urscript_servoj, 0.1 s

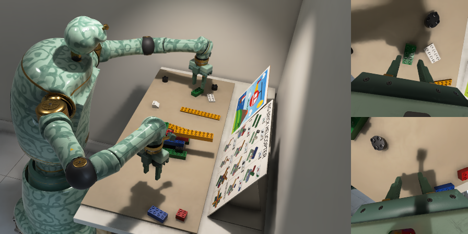R joints 111 62 -90 119 -124 112 -37, 481 -278 68, 1 -1 -100, 84 -54 1, 43. L joints 94 45 -61 71 122 -131 -58, 636 365 69, 1 0 -100, 80 -60 0, 43. Torso joints 169. Base. Camera 569 -1273 1084, -2 80 -60, 99 7 7
servoj([1.9397, 1.0807, -1.5782, 2.0772, -2.1667, 1.9526, -0.6433]) # right
rq_move(154) # right
servoj([1.6370, 0.7789, -1.0699, 1.2345, 2.1288, -2.2937, -1.0040]) # left
rq_move(154) # left
set_torso([0.169])
set_base([0.000, 0.000, 0.0000])

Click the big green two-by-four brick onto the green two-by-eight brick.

servoj([1.6293, 0.7803, -1.0673, 1.2370, 2.1214, -2.2866, -1.0087]) # left
